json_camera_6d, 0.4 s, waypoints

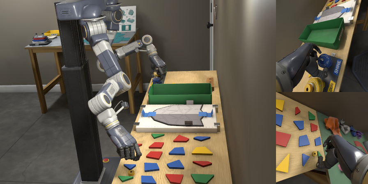R -34 254 1255, 8 92 38, 72 20 -66, 24, tips 16 20 106, 17 74 108, 6 44 74, -10 40 66, -22 39 60. L 115 -84 2019, 1 94 33, -60 -26 76, 41, tips 15 -9 117, 15 -85 118, 6 -44 73, -10 -40 64, -22 -40 58. Base. Camera 775, -8 -92 -38
{"right": {"position": [-0.034, 0.254, 1.255], "rotation": [0.686, -0.328, 0.650, 0.723, 0.205, -0.660], "gripper": 0.024, "thumb": [0.016, 0.020, 0.106], "index": [0.017, 0.074, 0.108], "middle": [0.006, 0.044, 0.074], "ring": [-0.010, 0.040, 0.066], "little": [-0.022, 0.039, 0.060]}, "left": {"position": [0.115, -0.084, 2.019], "rotation": [-0.803, 0.208, -0.558, -0.595, -0.258, 0.761], "gripper": 0.041, "thumb": [0.015, -0.009, 0.117], "index": [0.015, -0.085, 0.118], "middle": [0.006, -0.044, 0.073], "ring": [-0.010, -0.040, 0.064], "little": [-0.022, -0.040, 0.058]}, "base": [0.000, 0.000, 0.000]}

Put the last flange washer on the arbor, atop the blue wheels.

{"right": {"position": [-0.033, 0.253, 1.255], "rotation": [0.682, -0.328, 0.654, 0.727, 0.203, -0.656], "gripper": 0.024, "thumb": [0.016, 0.019, 0.106], "index": [0.017, 0.074, 0.108], "middle": [0.006, 0.044, 0.075], "ring": [-0.010, 0.041, 0.066], "little": [-0.022, 0.038, 0.060]}, "left": {"position": [0.152, -0.109, 2.012], "rotation": [-0.802, 0.208, -0.560, -0.597, -0.257, 0.760], "gripper": 0.040, "thumb": [0.016, -0.008, 0.117], "index": [0.015, -0.085, 0.118], "middle": [0.006, -0.044, 0.075], "ring": [-0.010, -0.040, 0.066], "little": [-0.021, -0.039, 0.060]}, "base": [0.000, 0.000, 0.001]}
